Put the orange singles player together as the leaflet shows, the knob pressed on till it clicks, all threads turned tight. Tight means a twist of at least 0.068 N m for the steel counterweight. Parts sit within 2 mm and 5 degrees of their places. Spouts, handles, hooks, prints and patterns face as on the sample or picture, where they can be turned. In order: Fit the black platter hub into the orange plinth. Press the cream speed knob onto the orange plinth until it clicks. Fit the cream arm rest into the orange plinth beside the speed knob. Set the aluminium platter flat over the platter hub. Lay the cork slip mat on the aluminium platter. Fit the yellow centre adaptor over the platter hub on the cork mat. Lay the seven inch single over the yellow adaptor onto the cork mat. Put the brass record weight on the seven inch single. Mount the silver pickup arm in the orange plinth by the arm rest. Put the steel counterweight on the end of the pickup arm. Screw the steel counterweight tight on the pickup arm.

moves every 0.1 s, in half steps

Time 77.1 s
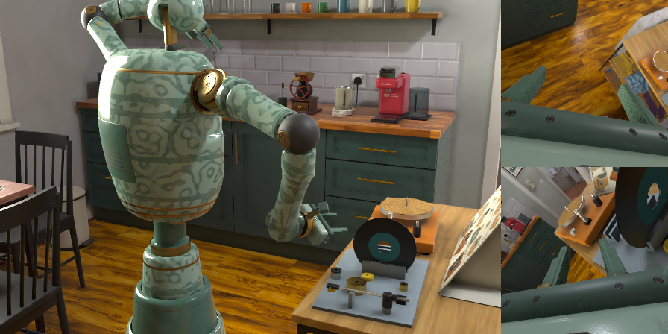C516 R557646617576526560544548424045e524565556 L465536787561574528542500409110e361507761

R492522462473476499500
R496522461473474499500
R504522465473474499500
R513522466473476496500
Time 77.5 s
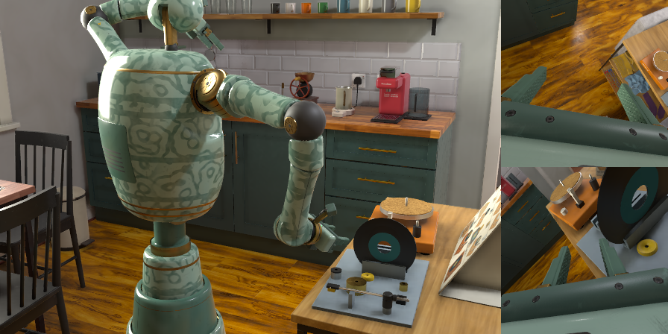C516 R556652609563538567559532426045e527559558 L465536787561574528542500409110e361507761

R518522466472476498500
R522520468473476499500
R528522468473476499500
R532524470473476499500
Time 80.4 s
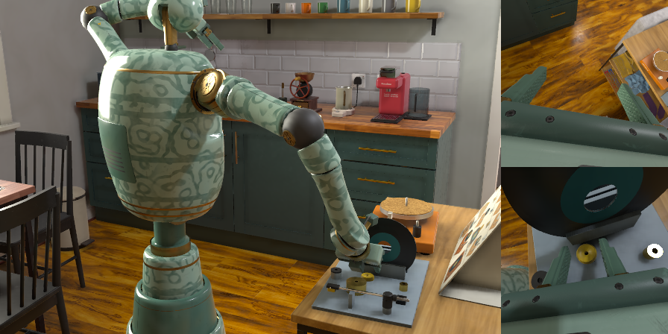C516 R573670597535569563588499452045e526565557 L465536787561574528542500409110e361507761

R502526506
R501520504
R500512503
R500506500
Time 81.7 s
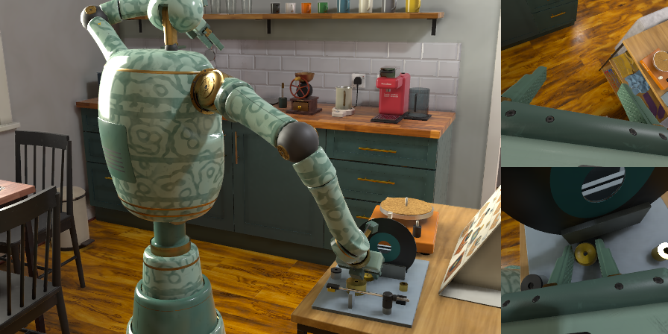C516 R574675598535569563588499452034e523571557 L465536787561574528542500409110e361507761

R497486500
R496474501
R488466502501502502500
R472458508503504500500
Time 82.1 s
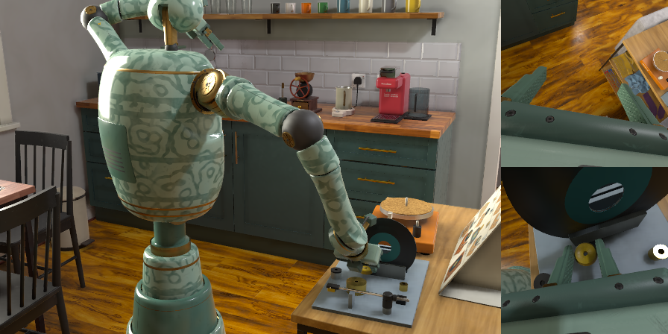C516 R572669598536569563587500451034e526564558 L465536787561574528542500409110e361507761

R454454513503508500500
R435454526504514499500
R428458535503522497500
R436464552503528497500
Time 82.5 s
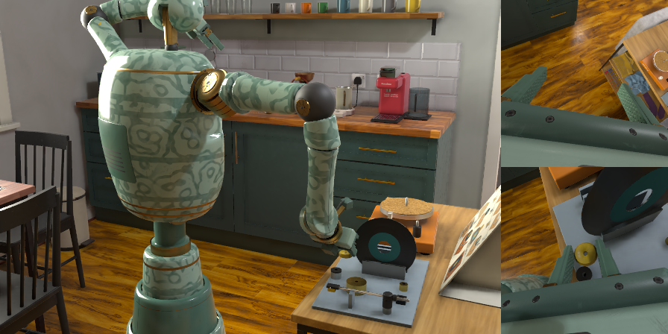C516 R558659604545567559580499439034e533550563 L465536787561574528542500409110e361507761

R453468569506530498500
R482474584504534499500
R508478590503534500500
R534480592503534500500
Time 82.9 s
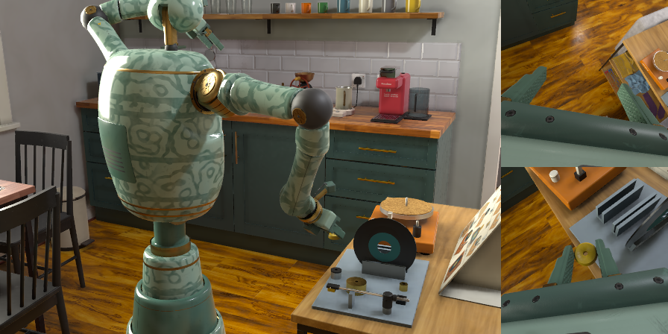C516 R557653623559565547562501421034e531553561 L465536787561574528542500409110e361507761

R551480588503532500500
R563480583501530502500
R570478577500528503500
R577478571500526503500
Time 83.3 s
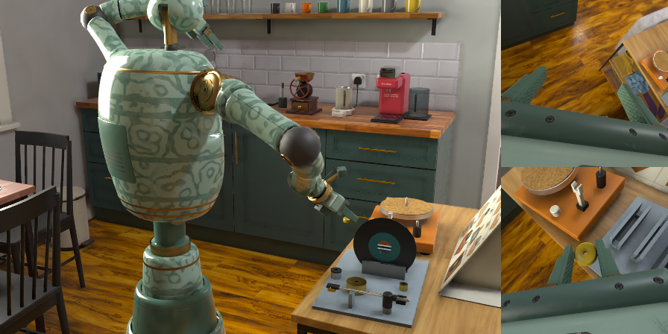C516 R571649641567566533543502410034e525574559 L465536787561574528542500409110e361507761

R581478568498524501500
R584478565498524501500
R584480562498522501500
R587484560497520503500
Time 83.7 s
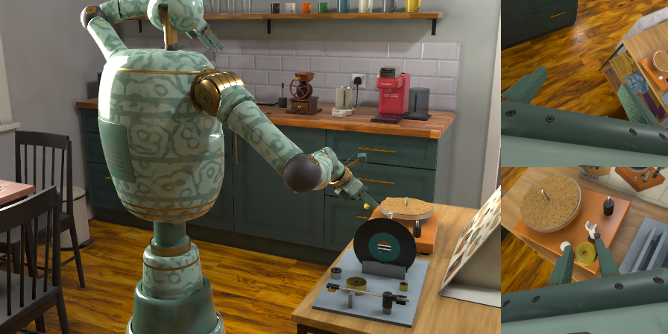C516 R590644656571568521527501404034e527595574 L465536787561574528542500409110e361507761

R589486558497520503500
R590492557498518501500
R589500555497514500500
R581506549497510500500
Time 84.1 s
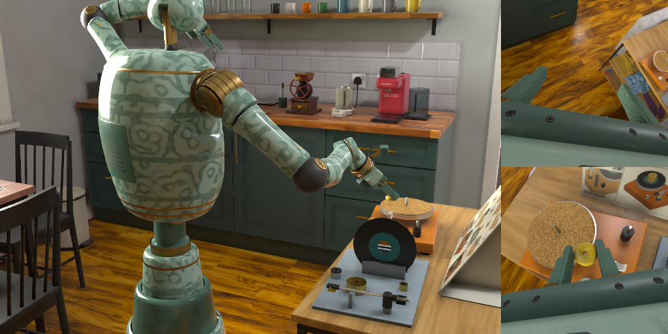C516 R609643670571569512516500401034e534603597 L465536787561574528542500409110e361507761

R572508541499508498500
R549510527499506498500
R530508514
R515506503
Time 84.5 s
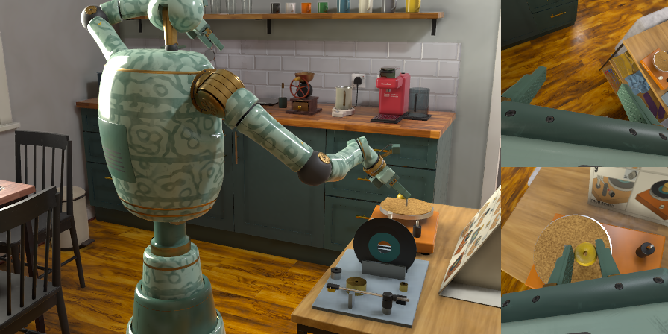C516 R619645677572569509513499401034e538602611 L465536787561574528542500409110e361507761

R506502498500502500500
hold
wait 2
R500500497
R500500494
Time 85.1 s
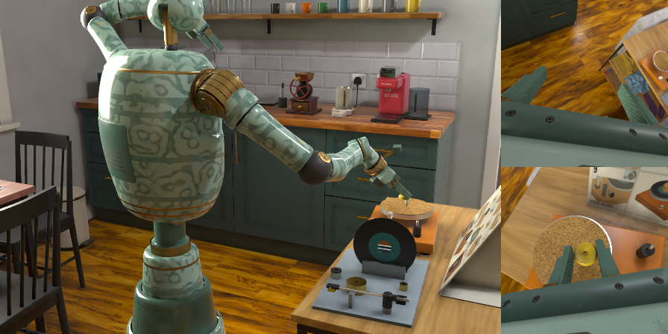C516 R619645676572569509513499401034e539602612 L465536787561574528542500409110e361507761

hold
R500500497
hold
hold
R504500507
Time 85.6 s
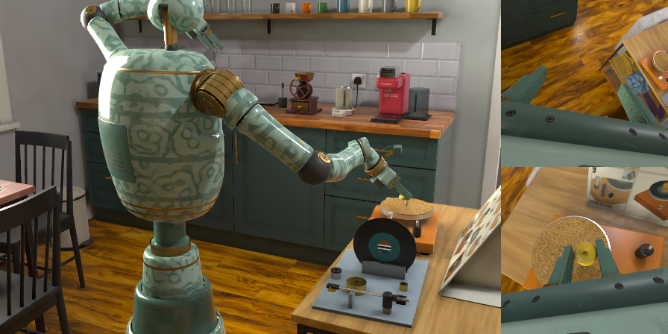C516 R619645676572569509512499401034e539602611 L465536787561574528542500409110e361507761

R507500518
R513502531
R518502543500498500500
R515504540
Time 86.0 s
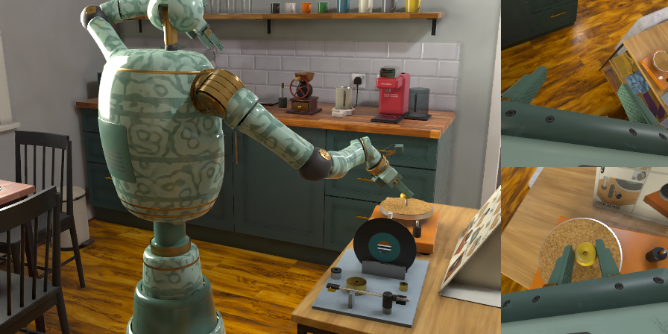C516 R622646682571569509513499401034e540601619 L465536787561574528542500409110e361507761

R512506529
R507506515
hold
hold
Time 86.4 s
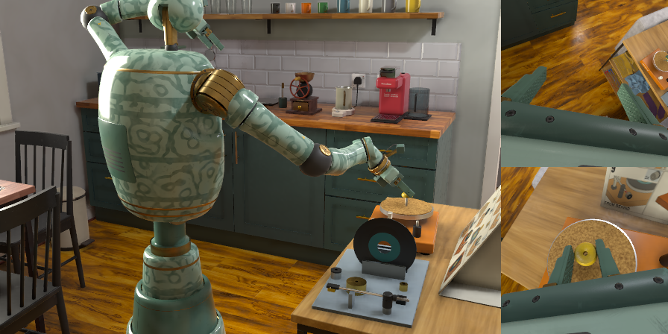C516 R624647686571569509513499401034e540600624 L465536787561574528542500409110e361507761

R499500498
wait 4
R498498501
hold
hold
hold
R500500500
hold
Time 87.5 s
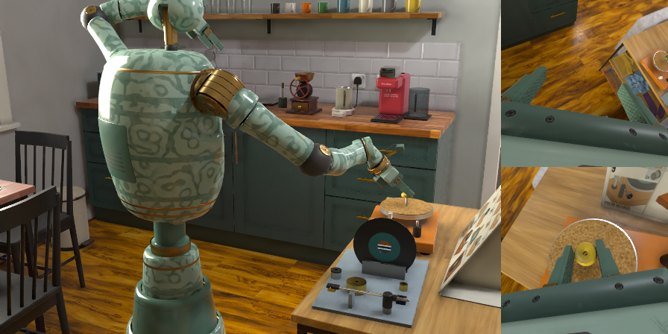C516 R624647686571569509513499401034e540600624 L465536787561574528542500409110e361507761

R502502499
R502506499
R500508500
R499510498
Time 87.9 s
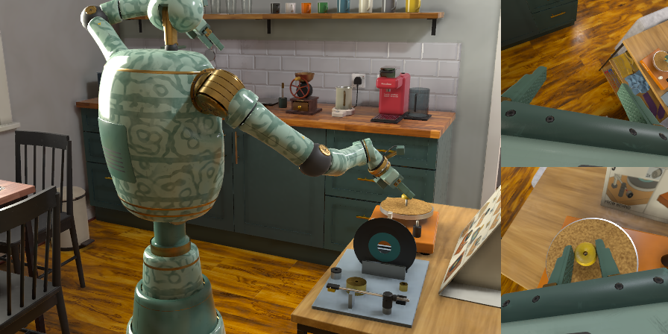C516 R624649686572569509513499401034e540600625 L465536787561574528542500409110e361507761

R499510498
R500510500
R500510500
R500510500
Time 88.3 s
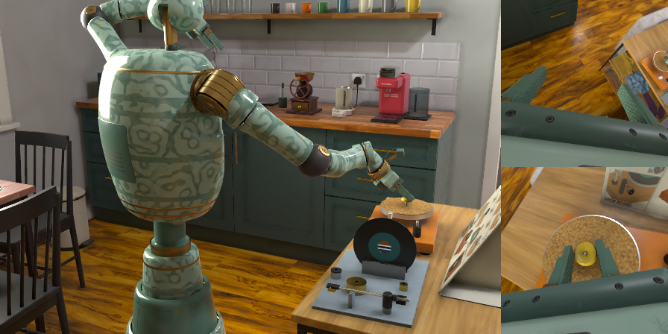C516 R624651686571569509513499401034e540601625 L465536787561574528542500409110e361507761

R500510500
R500510500
R500510500
R500510500
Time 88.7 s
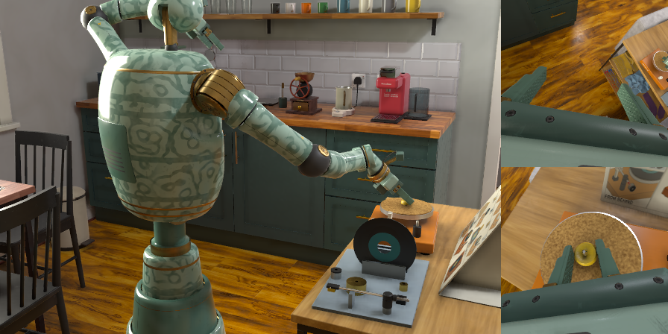C516 R624654686571569509513499401034e539601626 L465536787561574528542500409110e361507761

R500510500
R500512500
R500510500
R500508500
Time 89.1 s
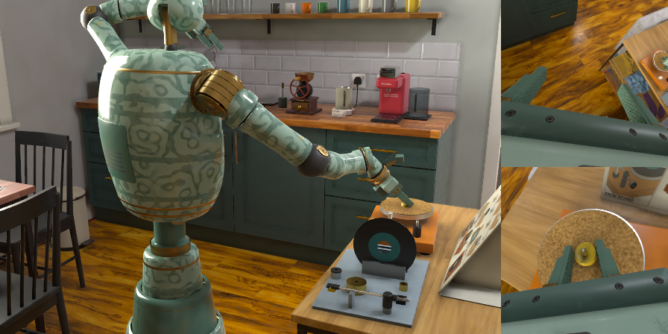C516 R624656686572569509513499401034e539601627 L465536787561574528542500409110e361507761

R500508500
R500500500
hold
hold
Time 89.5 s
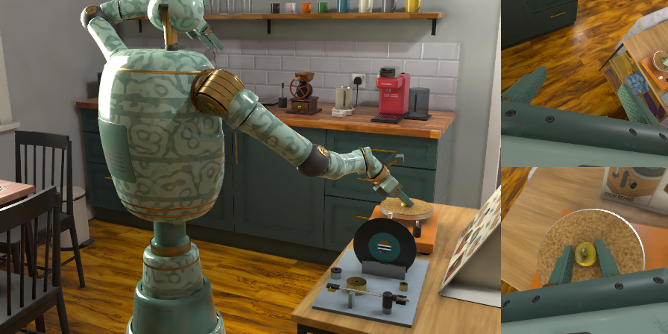C516 R624656686571569509513499401034e539601627 L465536787561574528542500409110e361507761

hold
hold
hold
R500500500500500500512
hold
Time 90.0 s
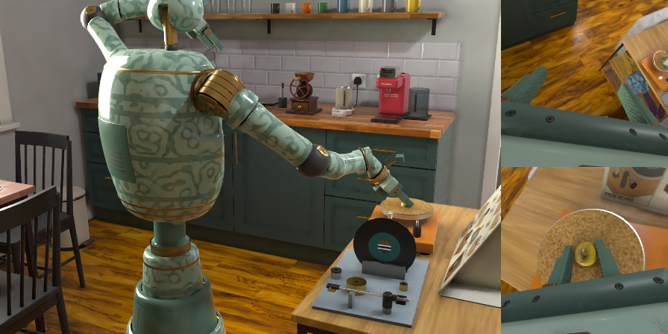C516 R624656686572569509513499401046e539601627 L465536787561574528542500409110e361507761

hold
hold
R499498498
R496492498
R493484498
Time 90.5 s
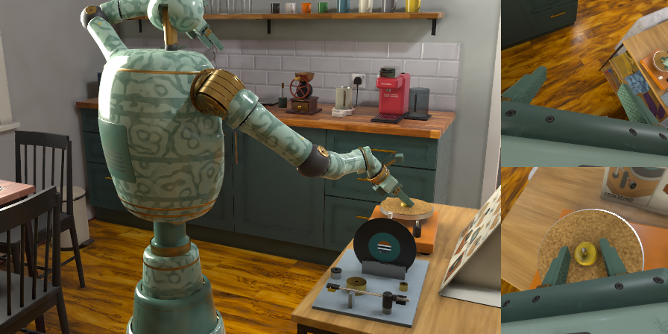C516 R623655686572569509514499401046e539601627 L465536787561574528542500409110e361507761

R488474492
R480462483
R469454466
R459450448
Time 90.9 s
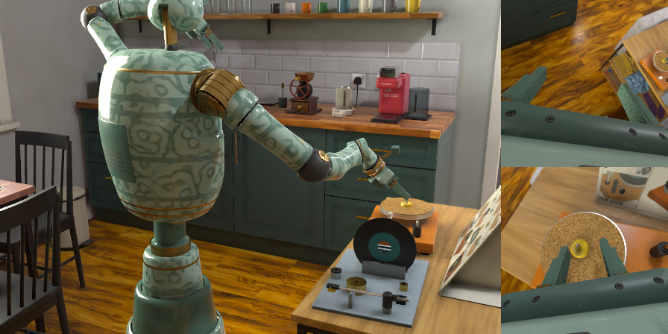C516 R618646681572569509513499401046e539603618 L465536788561574528542500409110e361507761

R452454431
R448460418
R448466408497504500500
R448472405499508498500
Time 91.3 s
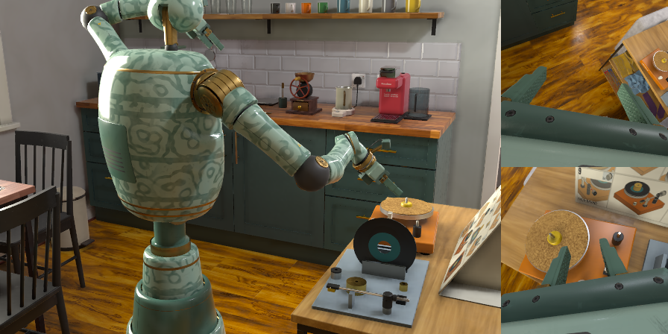C516 R607638662572569507512499401046e535601596 L465536787561574528542500409110e361507761

R448476405499516496500
R444480403499522496500
R440484404499526493500e464484430
R438486406499530493478e459490440
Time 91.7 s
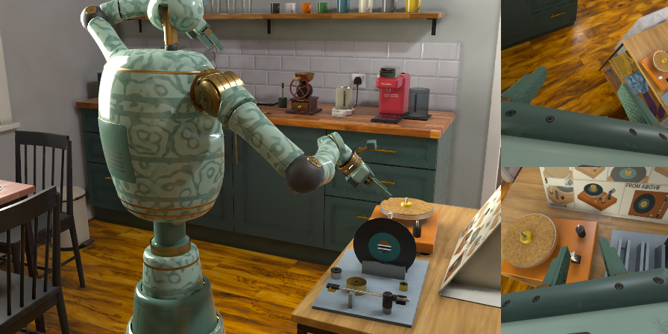C516 R594633642576565495495499400041e529596578 L465536787561574528542500409110e361507761

R435488405498534491500e460490447
R431490406498534491500e459486448
R432496408499530493500e457480447
R435502408499526493500e457474447
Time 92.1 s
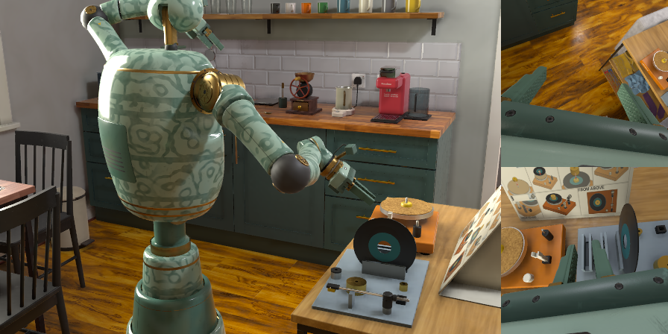C516 R579632621576561478473499404024e520592565 L465536787561574528542500409110e361507761

R446508415498522494500
R459512427497516497500
R473514447499512498500
R484512466499508498500
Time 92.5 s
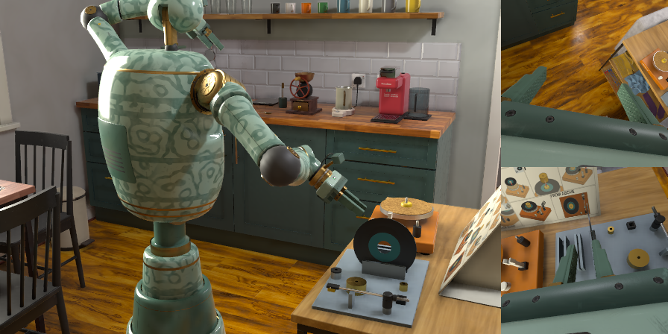C516 R571634608575559470463500407024e513585556 L465536787561574528542500409110e361507761

R493506482
hold
hold
R503504495
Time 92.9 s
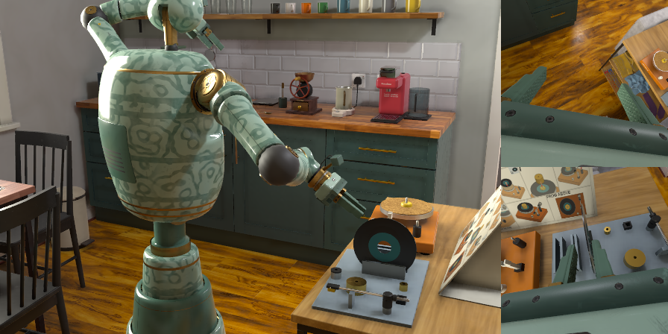C516 R571634606575558469462499407024e513584555 L465536787561574528542500409110e361507761

R509510492
R517516489500502500500
R521524488
R522526489
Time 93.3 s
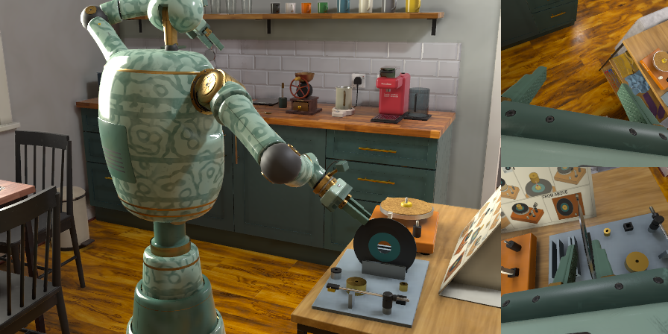C516 R575639604575558468461499408024e514583556 L465536787561574528542500409110e361507761

R521526490
R515518493
R509512495
hold
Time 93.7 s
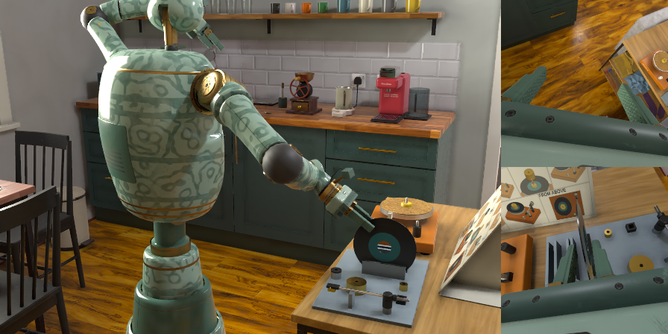C516 R578643602575558468461499408024e515583556 L465536787561574528542500409110e361507761

hold
R500500500
R500500500500500500476
hold
hold
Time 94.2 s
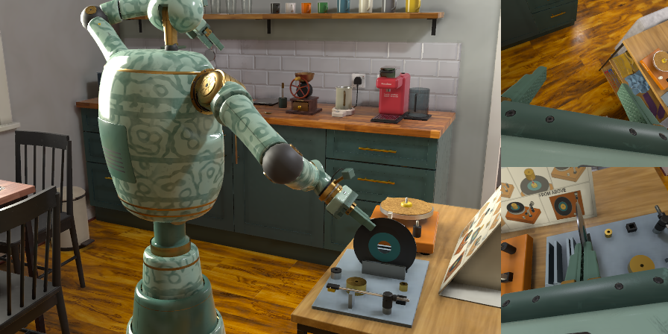C516 R578643602575558468461499408001e515583556 L465536787561574528542500409110e361507761

hold
hold
hold
R499492498
R499484498
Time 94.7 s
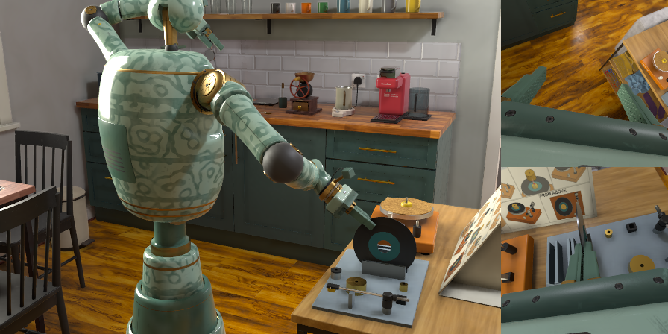C516 R578642602575558468461500408001e515583556 L465536787561574528542500409110e361507761

R500472500
R498462501
R498452501497498500500
R501450504494496500500
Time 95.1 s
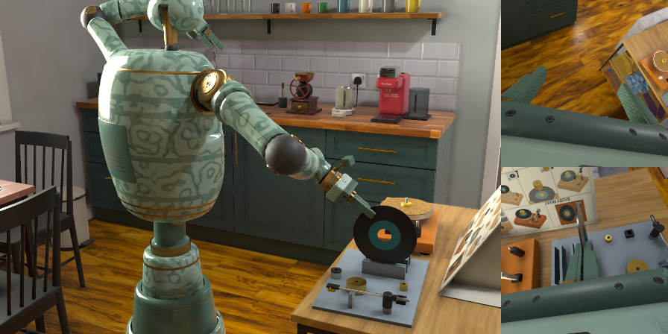C516 R578633603575558468462498407001e516578555 L465536787561574528542500409110e361507761

R505456509487494498500
R507466515482492494500
R511478522476488494500
R513488528472484495500
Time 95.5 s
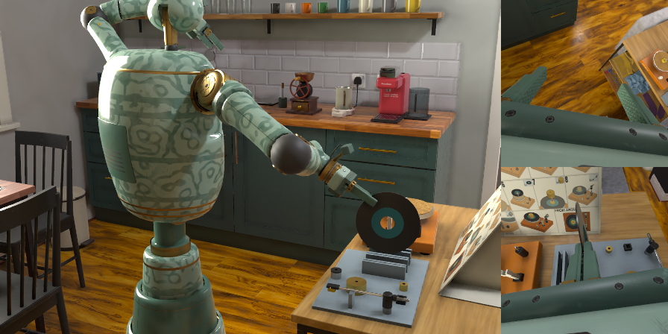C516 R580627607579551466470485406001e519578557 L465536787561574528542500409110e361507761

R516494534471484493500
R515498540471484493500
R516502547468482493500
R517502551468482493500
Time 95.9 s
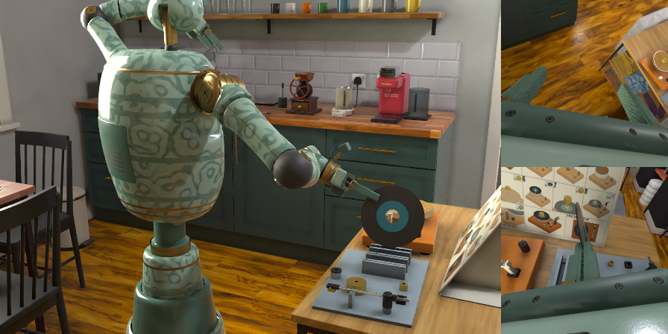C516 R583627616586539466480464409001e521589564 L465536787561574528542500409110e361507760

R517504554471482493500
R518506558471482493500
R518508561469482495500
R519508563469480495500
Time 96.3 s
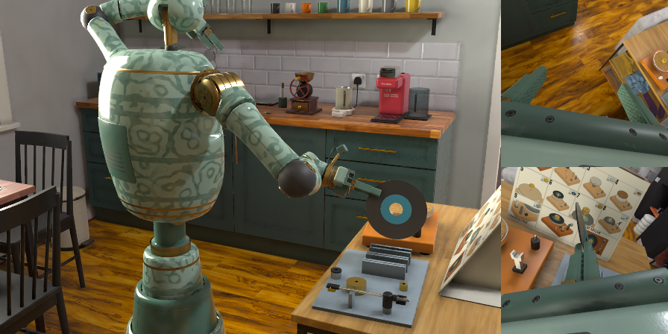C516 R587628630592527471490444418001e524598574 L465536787561574528542500409110e361507760

R520510564471480493500
R520510567471482493500
R520512567469482495500
R520512567469482495500
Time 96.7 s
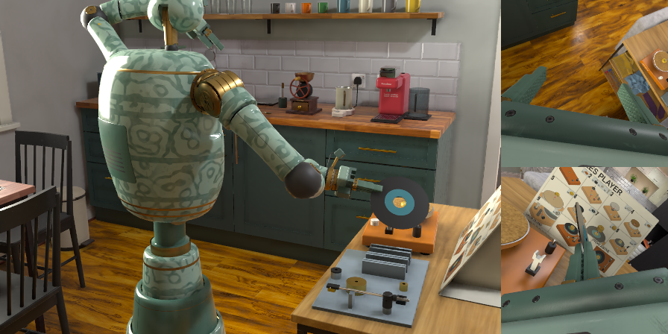C516 R592630645596517478498426432001e529603585 L465536787561574528542500409110e361507760

R520512567471482493500
R519514568472482495500
R520516567471482496500
R521516568469482495500e524494550
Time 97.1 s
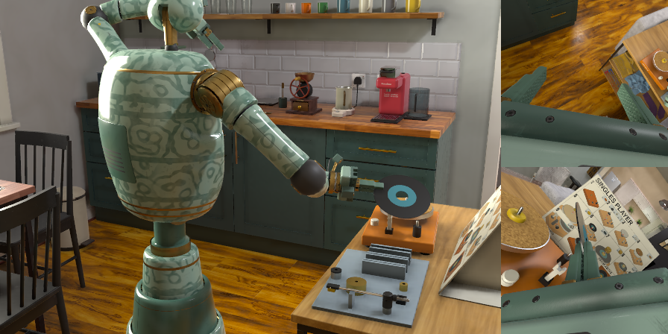C516 R596633661599508489501413451001e533604597 L465536787561574528542500409110e361507760

R522518566469482495500
R520520564471482496500
R521524561471482496500
R521526558471482496500
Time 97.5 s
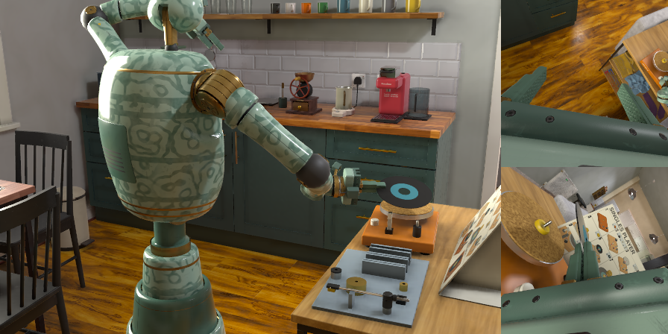C516 R601637675600502501502404473001e537603609 L465536787561574528542500409110e361507760

R521530556471482496500
R521536553471482496500
R518536545473484496500
R514534535477486498500
